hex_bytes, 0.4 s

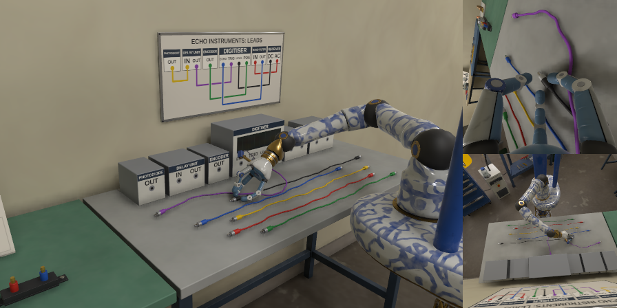R 36 548 1189, -64 58 -50, 45 81 36, 30, tips 0 -23 146, 20 12 147, -20 12 147. Base. Camera 1435, 1 33 95, 100 -2 0

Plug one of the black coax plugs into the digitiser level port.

80284B82E800800800C9D800800800800800800800800800800800800
